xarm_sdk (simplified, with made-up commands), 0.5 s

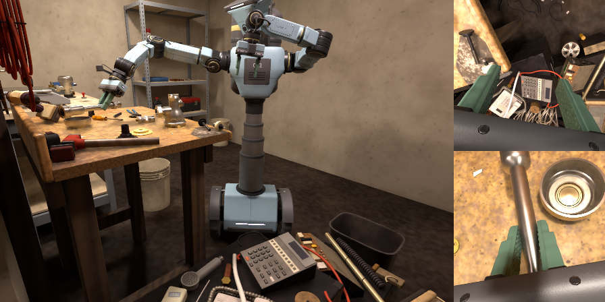R 495 -667 983, 57 -31 -76, -45 -89 2, 20. L 404 -65 1121, 8 -13 -99, -16 98 -14, 66. Camera 1536 -90 1154, -95 -4 -32, -5 100 1
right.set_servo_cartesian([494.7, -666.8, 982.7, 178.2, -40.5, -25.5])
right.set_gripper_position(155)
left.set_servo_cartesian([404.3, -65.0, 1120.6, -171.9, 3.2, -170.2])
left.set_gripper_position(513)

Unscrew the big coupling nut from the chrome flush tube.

right.set_servo_cartesian([480.4, -600.4, 1057.3, 176.3, -30.4, 11.9])
right.set_gripper_position(4)
left.set_servo_cartesian([375.5, -97.9, 1149.0, -165.4, 22.3, -205.1])
